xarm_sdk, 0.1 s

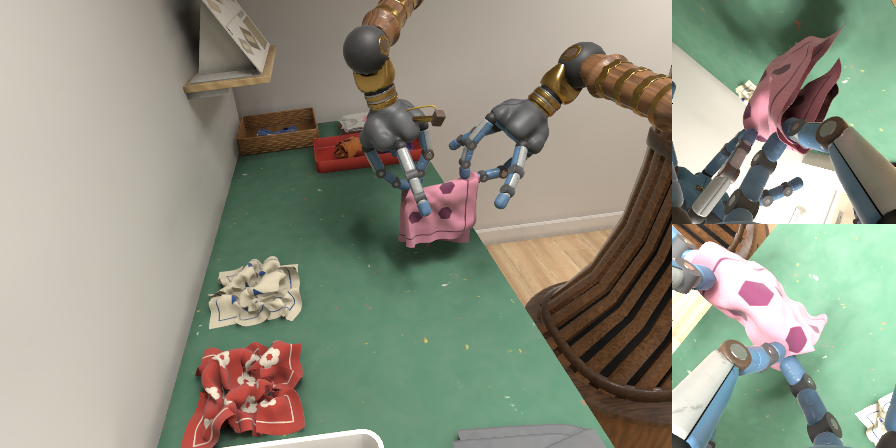R 698 134 211, -26 0 -97, 97 1 -26, 0, tips 0 -11 179, 141 0 161, -1 8 177, -138 0 162. L 573 135 211, 71 1 -70, -70 -1 -71, 0, tips 0 11 179, 140 0 161, 0 -8 176, -140 0 160. Base. Camera 865 964 644, 0 -85 -52, -99 7 -10
right.set_servo_cartesian([697.9, 134.0, 210.8, -164.8, -0.3, 90.7])
right.set_gripper_position(0)
right.move_thumb(0.0, -11.1, 179.0)
right.move_index(140.6, 0.0, 160.7)
right.move_middle(-0.6, 8.0, 177.1)
right.move_ring(-138.1, -0.4, 161.6)
left.set_servo_cartesian([572.7, 134.7, 210.9, -134.8, -0.1, -89.4])
left.set_gripper_position(0)
left.move_thumb(0.0, 10.9, 179.4)
left.move_index(140.3, 0.2, 160.7)
left.move_middle(0.0, -8.2, 175.9)
left.move_ring(-140.3, -0.1, 160.3)
base.move(0.0, 0.0, 0.0)

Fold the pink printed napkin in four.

right.set_servo_cartesian([700.0, 154.6, 210.6, -165.1, -0.3, 90.7])
right.move_thumb(0.0, -5.4, 175.8)
right.move_middle(-0.5, 0.3, 172.5)
right.move_ring(-140.0, -0.4, 159.9)
left.set_servo_cartesian([572.4, 155.4, 210.0, -134.9, -0.1, -89.3])
left.move_thumb(0.0, 4.9, 176.0)
left.move_index(140.2, 0.2, 160.8)
left.move_middle(0.0, 2.8, 168.8)
left.move_ring(-140.6, -0.1, 160.5)
